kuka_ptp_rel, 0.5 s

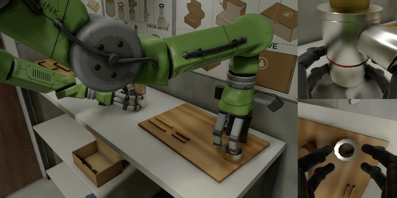R joints 32 -10 47 55 144 113 -61, 430 -410 61, 1 1 -100, -99 13 -1, 48, tips 18 -32 146, 18 32 147, -18 32 146, -18 -32 146. L joints -8 11 11 33 120 -50 -23, 585 -42 32, 61 -75 -26, -78 -63 -1, 56, tips 18 37 146, 18 -35 146, -18 -36 146, -18 38 146. Torso joints 848. Base. Camera -93 -475 426, 78 44 -45, 48 -88 -3

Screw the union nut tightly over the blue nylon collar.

R: PTP_REL {A1 0.61, A2 0.36, A3 -0.46, A4 -0.40, A5 0.54, A6 -0.92, A7 -1.37}
R: GRIP(48.4)
L: GRIP(41.0)
